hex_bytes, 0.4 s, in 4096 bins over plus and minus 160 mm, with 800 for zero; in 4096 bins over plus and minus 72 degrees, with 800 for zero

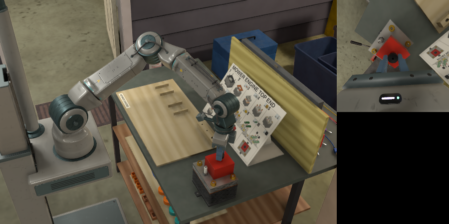R 190 1025 1042, 0 100 0, 35 0 94, 28. Base. Camera 1926, 0 62 78, 100 0 0

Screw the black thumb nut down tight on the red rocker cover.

8007FF8007F87FC80FA68800800800
